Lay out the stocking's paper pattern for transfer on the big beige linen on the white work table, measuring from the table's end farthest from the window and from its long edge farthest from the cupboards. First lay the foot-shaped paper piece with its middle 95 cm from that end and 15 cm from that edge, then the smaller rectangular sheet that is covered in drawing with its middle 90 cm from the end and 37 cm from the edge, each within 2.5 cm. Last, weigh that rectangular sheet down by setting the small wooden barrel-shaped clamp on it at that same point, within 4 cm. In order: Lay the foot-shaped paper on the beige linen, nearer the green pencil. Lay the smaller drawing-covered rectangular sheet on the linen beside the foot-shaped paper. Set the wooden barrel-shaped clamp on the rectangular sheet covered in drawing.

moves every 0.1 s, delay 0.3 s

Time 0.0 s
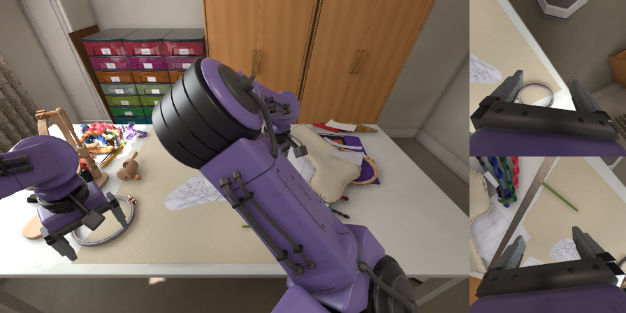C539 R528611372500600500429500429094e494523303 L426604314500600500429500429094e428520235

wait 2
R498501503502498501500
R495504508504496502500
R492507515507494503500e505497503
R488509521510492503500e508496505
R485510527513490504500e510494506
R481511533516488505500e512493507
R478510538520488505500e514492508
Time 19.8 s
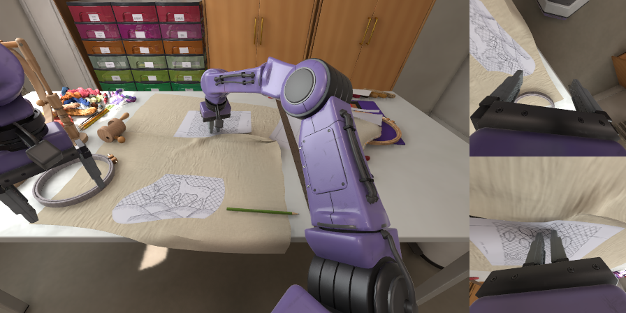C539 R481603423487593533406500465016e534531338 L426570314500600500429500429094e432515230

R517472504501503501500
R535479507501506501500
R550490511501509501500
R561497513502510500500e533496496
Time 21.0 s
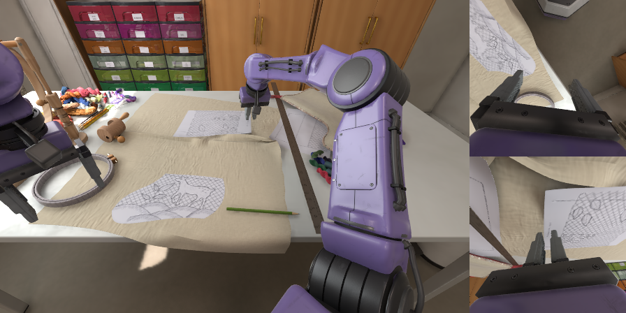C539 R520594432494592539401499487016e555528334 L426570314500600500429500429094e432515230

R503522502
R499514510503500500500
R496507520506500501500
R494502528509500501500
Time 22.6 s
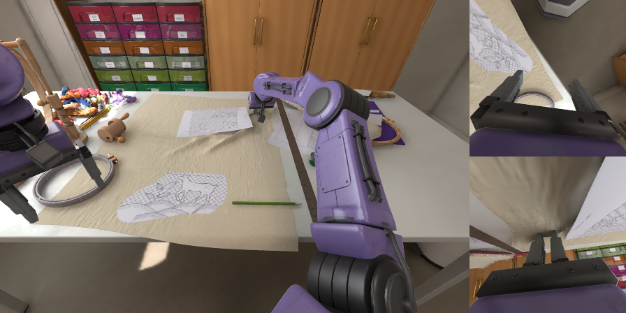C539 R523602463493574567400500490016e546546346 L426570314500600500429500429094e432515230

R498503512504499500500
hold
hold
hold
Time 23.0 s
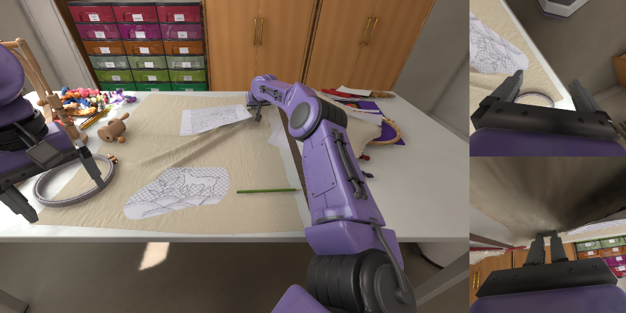C539 R522602470493568573400500490016e542553349 L426571314500600500429500429094e432515230

R503498501
R506491500
R511484494498500500500
R513477486496500500500
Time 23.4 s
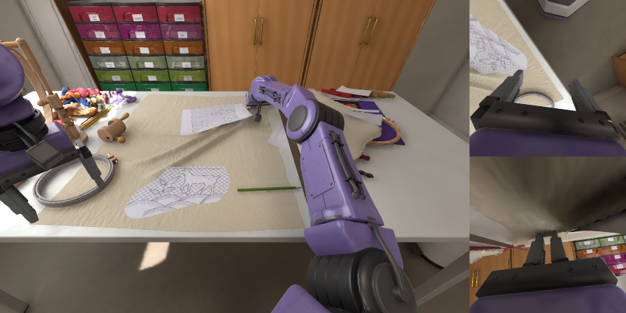C539 R522602471492567574401500490016e542553349 L426571314500600500429500429094e432515230

R511472474492500499500
R508470464489500499500
R505469457486500498500e522464480
R504470456486500499500
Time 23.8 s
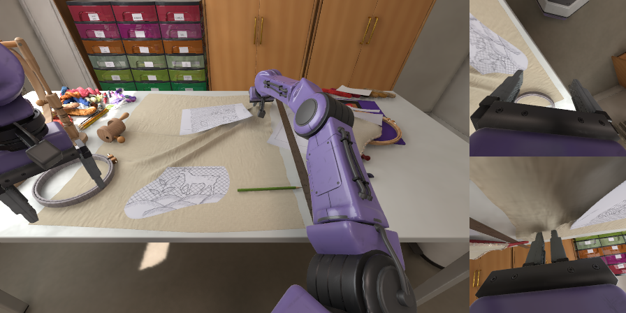C539 R526596467492570571401500490016e546547346 L426571314500600500429500429094e432515230

R502478468490500499500
R501488483
hold
R500500499
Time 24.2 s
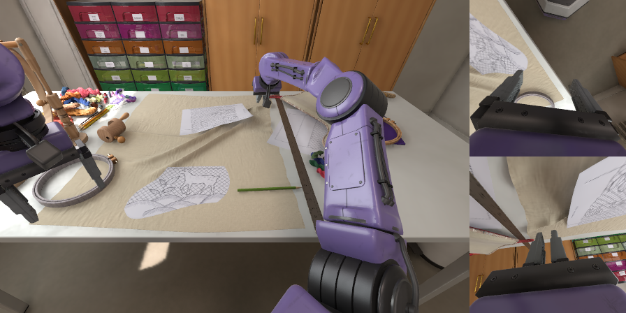C539 R527586453493580560401499490016e554536340 L426571314500600500429500429094e432515230

hold
hold
hold
hold
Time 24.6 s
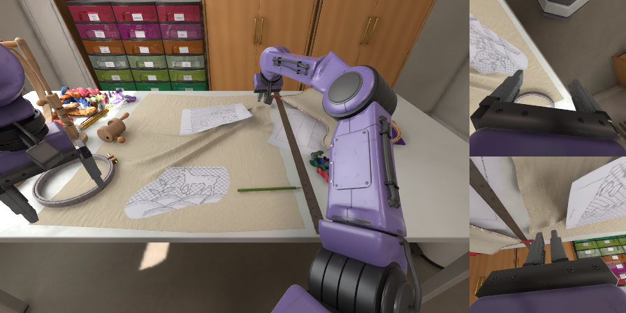C539 R527585452493581559401500490016e554535339 L426571314500600500429500429094e432515230

R499501494497502507514
R498501489495504514500
R498501484493506520500
R498501483493506521500
R498501482493506521500
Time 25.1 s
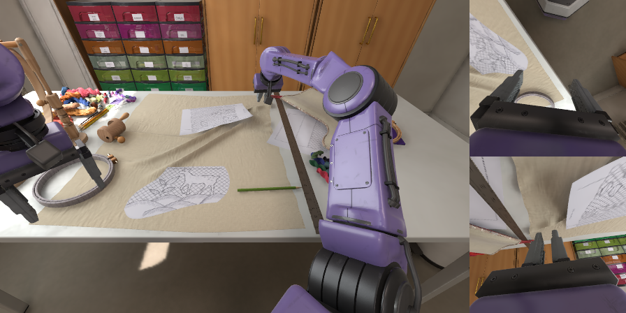C539 R527585451491581558401496491030e556535338 L426571314500600500429500429094e432515230

R497501483493505521500
R497500483493505521500
R497500483493505522500
R497500482492505522500
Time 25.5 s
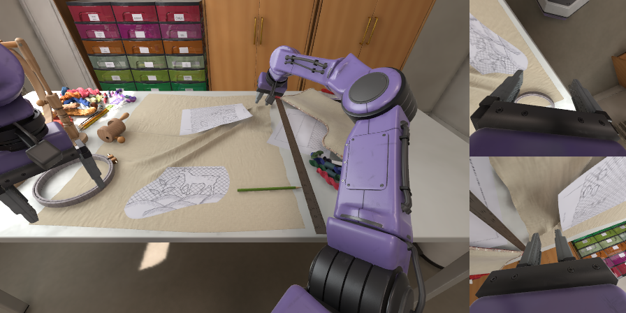C539 R527586445475581552404472499030e565535336 L426571314500600500429500429094e432515230

R496501482492505522500e513494489
R496500483492505521500e497479487
R498499484493506521500e486470486
R499497484493506521500e485473487
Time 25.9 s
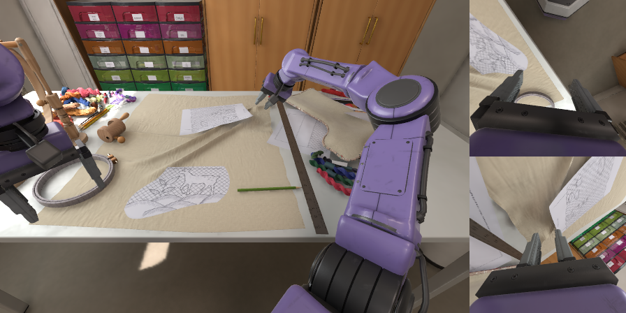C539 R526586440458577548415448508030e574538333 L426571314500600500429500429094e432515230

R500498484493506522500e487479489
R499498485493506522500e490484491
R499499485493506521500e492488493
R498501487494505519500e496493495
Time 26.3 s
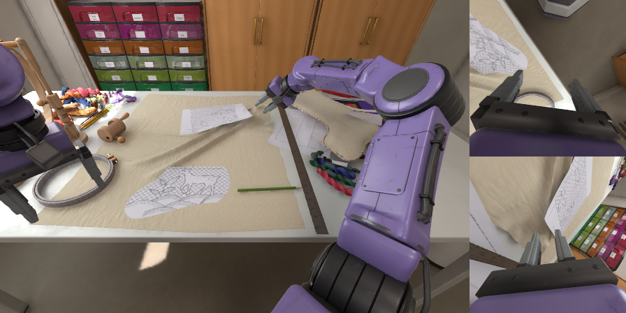C539 R525586434443569545430430518030e569528328 L426571314500600500429500429094e432515230

R497505490495505516500e498497498
R495515495496503512500e497502504
R494522499e494506509
R495520501e495506508
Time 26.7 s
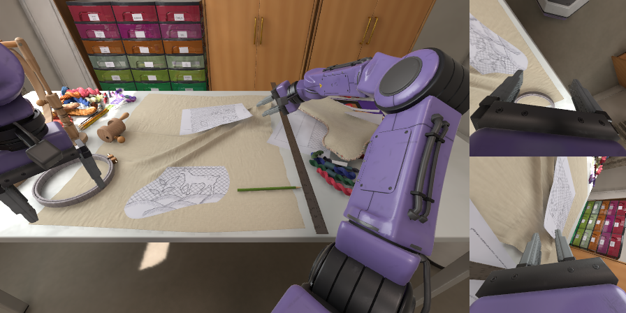C539 R524586429431557544450418528030e568525326 L426570314500600500429500429094e432515230

Re497503504
hold
hold
R500500499
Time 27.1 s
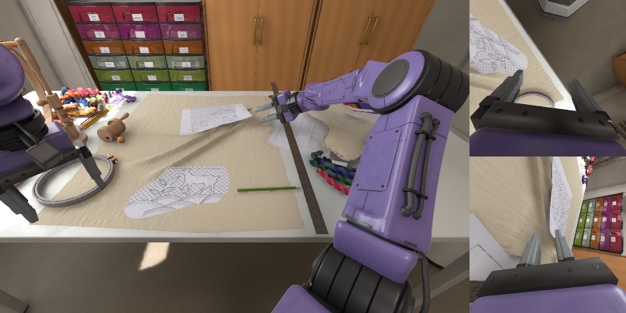C539 R523592428427553544457415531030e566527328 L426571314500600500429500429094e432515230

R499501500
R493502504e492501504
R486504508e484503509
R481506511e481505512 L500500500
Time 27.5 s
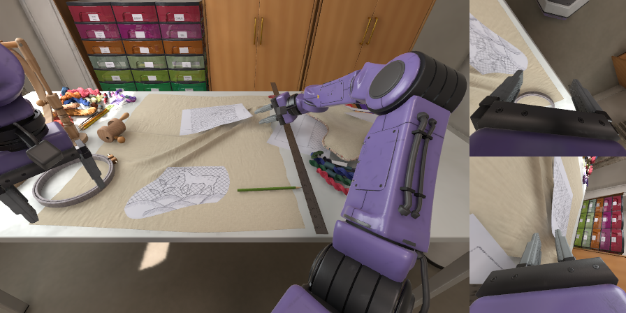C539 R523592428427553544457415531030e566527329 L426571314500600500429500429094e432515230

R479508512
R479508513
R481507512
R486505508
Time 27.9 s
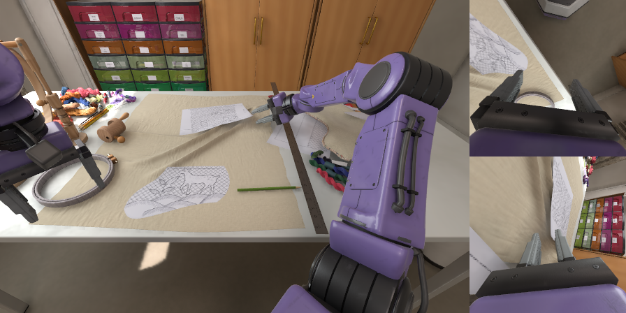C539 R518594431427553544457415531030e561528332 L426570314500600500429500429094e432515230

R493502504
hold
hold
R500499500500500500470
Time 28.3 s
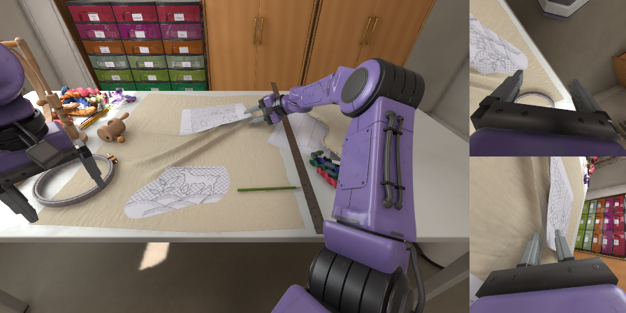C539 R512596435427553544457415531030e558531335 L426570314500600500429500429094e432515230

R500500500
hold
hold
hold
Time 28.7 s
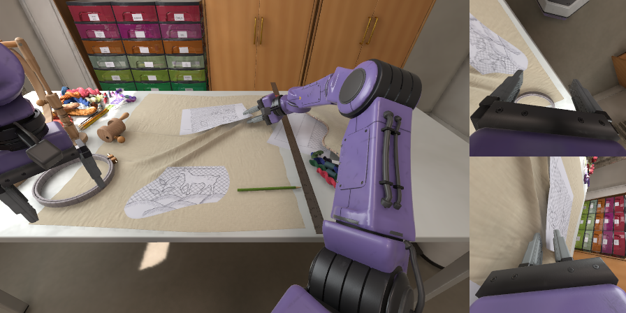C539 R512596435427553544457415531002e558531335 L426570314500600500429500429094e432515230

hold
R500499499
R500496495
R500493491
R500491488
R500492487
R500495491500500500500
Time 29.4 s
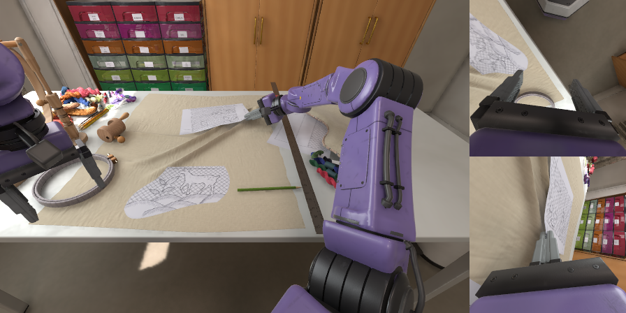C539 R512595434427553544457415531002e558530334 L426570314500600500429500429094e432515230

R500497495
hold
hold
hold
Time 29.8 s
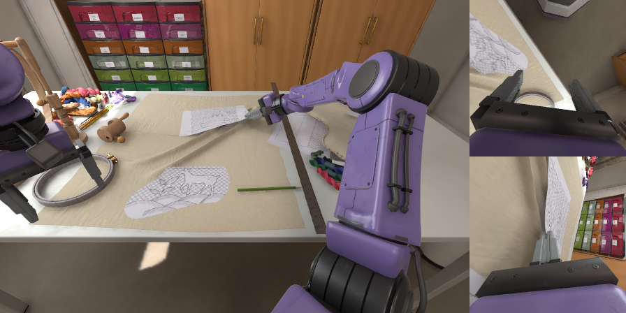C539 R512593430427553544457415531002e559527331 L426570314500600500429500429094e432515230

R499500485500502500500e500488489
R499500471500504500500e497476478
R500499458500506500500e492468469
R500498455500506500500e486467467
R501500455500506500500e482470467
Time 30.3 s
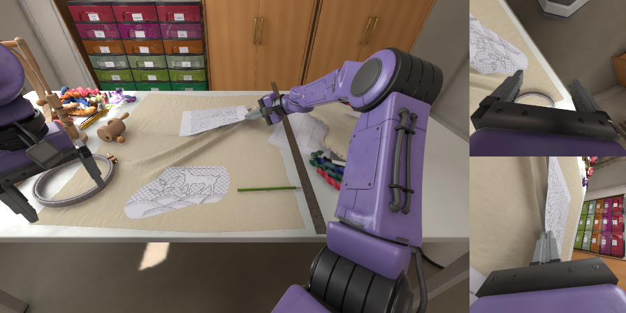C539 R512594426428553545458415532002e559523328 L426571314500600500429500429094e432515230

R500501456500506500500e479472467
R501501456500506500500e475475467
R500500455500506500500e470477467
R500500456500506500500e467480467
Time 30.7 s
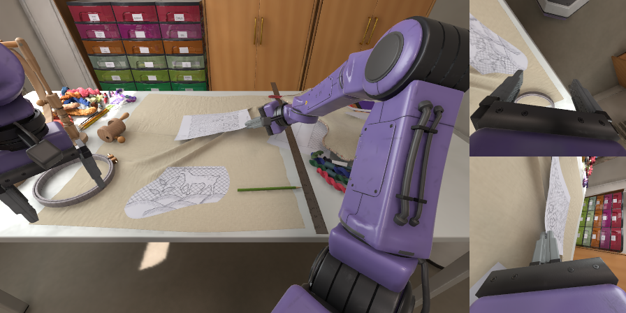C539 R512593412432552551461415535002e554513317 L426571314500600500429500429094e432515230

R500501457499506500500e466483469
R500504461499505500500e470488473
R500508465499505500500e474492478
R500511469500504500500e476496483
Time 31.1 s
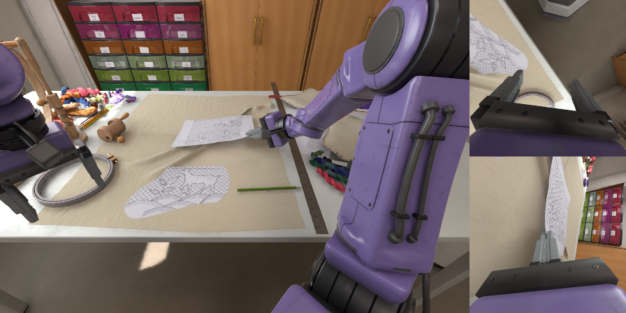C539 R512593397436552556463415537002e544506306 L426570314500600500429500429094e432515230

R500511472500504500500e477497487
R500508481e483499492
hold
hold
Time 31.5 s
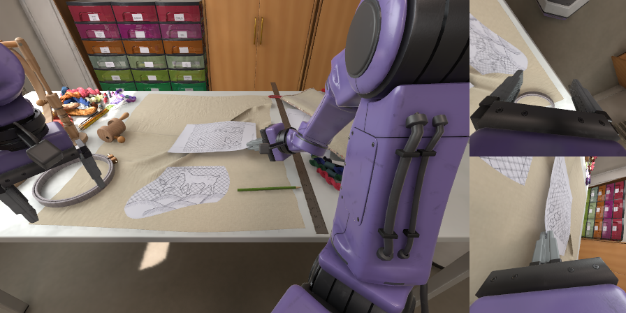C539 R512597384439553560466415540002e535503299 L426570314500600500429500429094e432515230

hold
hold
R498500499500498500500e497501502
R497501499500496500500e494502504
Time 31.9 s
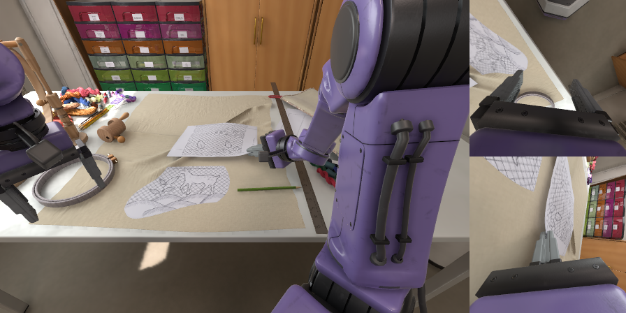C539 R512597383440553560466415540002e533503298 L426570314500600500429500429094e432515230

R496501499500495500500e492502506
R496501499500494500522e493503507
R497500499e495502505
hold
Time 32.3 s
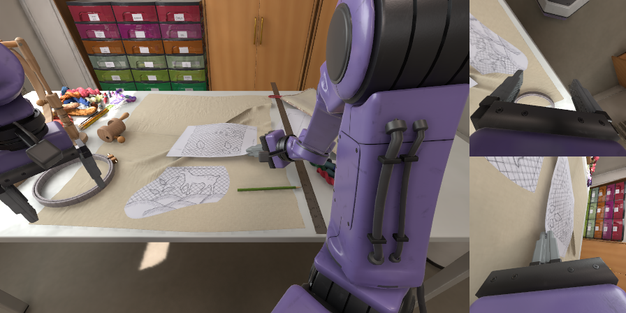C539 R512597383438553558464415539002e531504299 L426570314500600500429500429094e432515230

hold
R502500499
R511497495e493500498
R521494491e486501496
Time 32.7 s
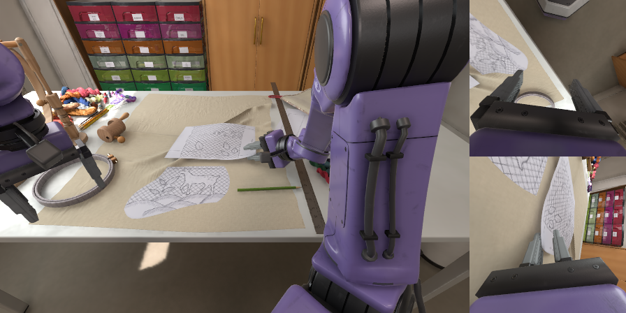C539 R511598382436553555463415538024e530504301 L426571314500600500429500429094e432515230

R527490489e483502495
R527486492e484502496
R519477504e480504496
R510469516500501500492e474506498
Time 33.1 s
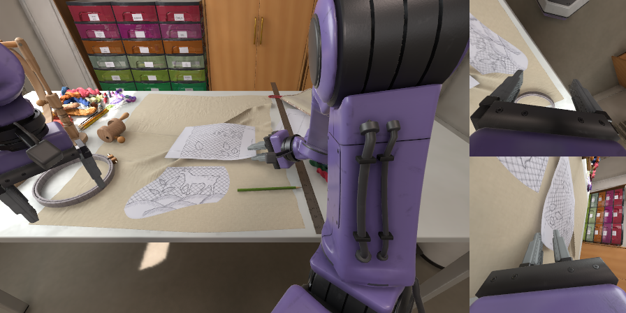C539 R516596380436553556463415538024e527505299 L426571314500600500429500429094e432515230

R499468525498503502500e469510501
R491474528496506504500e473510502
R485485527493510507500e480509503
R481494527491514509500e486506502
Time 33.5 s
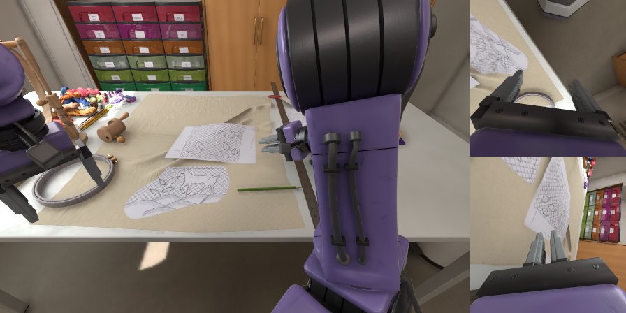C539 R521587384436553556464415538016e519506299 L426571314500600500429500429094e432515230

R480499525490517511500e488505502
R479502525489518511500
R479503524489518511500
R479503524489517511500
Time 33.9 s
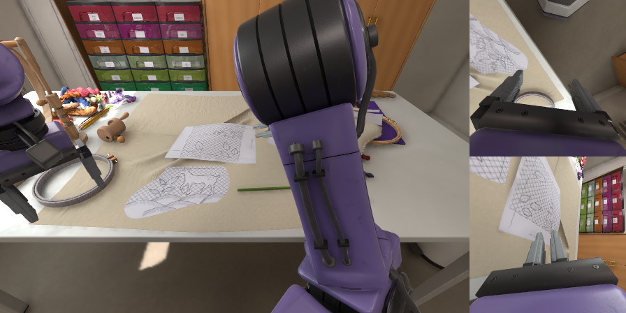C539 R516584393439553560478417551016e513509300 L426570314500600500429500429094e432515230

R479503524489517511500
R479503524489517511500
R479503524489518511500
R479503524489518511500
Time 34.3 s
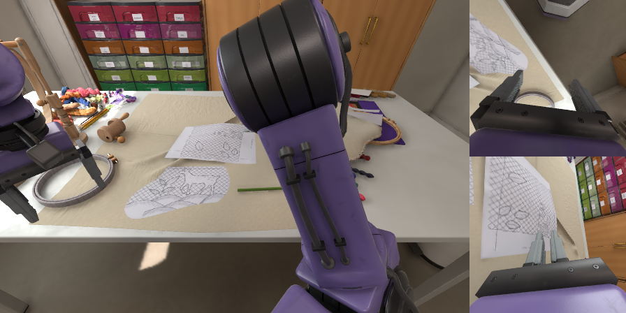C539 R508585402446554565503424565016e510511301 L426571314500600500429500429094e432515230

R480503524489517511500
R480503524489517511500
R480503524489517510500
R479503524489518510500e490510509
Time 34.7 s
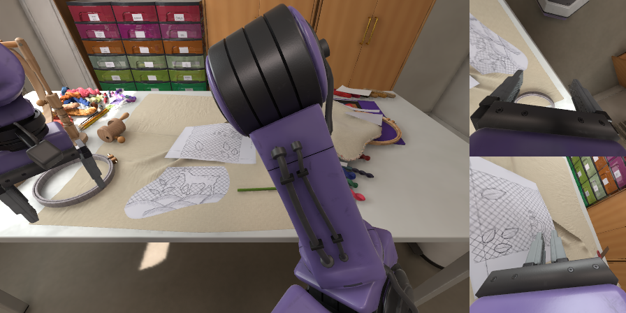C539 R501586410452556568524434571016e507513303 L426571314500600500429500429094e432515230

R479503523489518510500e490511510
R479503523489517511500e491512511
R479503523489517511500
R480503524489517511500
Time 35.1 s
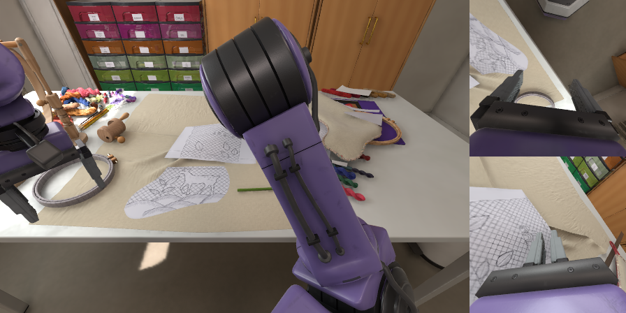C539 R494587418459559569546448572016e505516306 L426571314500600500429500429094e432515230

R479504523489518511500
R479504523489518511500
R479503523489518511500
R479503523489517511500
